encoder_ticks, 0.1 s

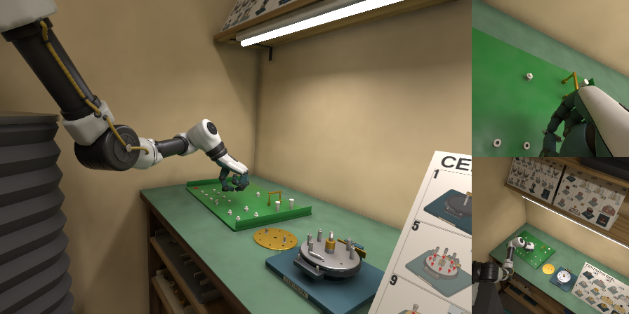R joints 25 5 67 -29 -73 65, 540 -360 45, 0 0 -100, 47 -88 0, 0, tips 18 37 106, 19 55 108, 7 45 63, -10 43 56, -22 42 51. Torso joints 426. Base. Camera -238 -650 323, 92 34 -19, 36 -93 4
2330,2103,2805,1723,1215,2783,0,18,37,106,19,55,108,7,45,63,-10,43,56,-22,42,51,426,0,0,2048

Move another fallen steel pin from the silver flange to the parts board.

2354,2070,2736,1667,1221,2854,0,18,40,105,19,50,105,7,45,63,-10,43,56,-22,42,52,426,0,0,2048
